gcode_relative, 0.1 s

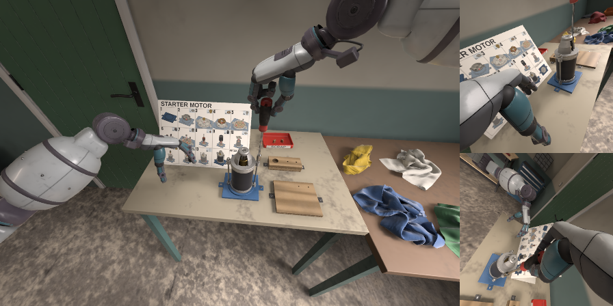R 644 -54 374, 17 0 -99, 23 97 4, 12, tips 21 37 153, 23 81 154, 9 56 79. L 617 244 126, -18 -25 -95, -81 58 0, 111, tips 21 8 153, 34 -123 155, 9 -124 154. Base. Camera 204 7 611, 73 7 -68, 9 -100 0

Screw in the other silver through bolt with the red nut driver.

T1 G91 G1 X0.3 Y-0.6 Z0.0 A0.2 B-0.3 C-6.8 S0.4
T2 G91 G1 X0.0 Y0.0 Z0.0 A0.0 B0.0 C0.0 S110.9
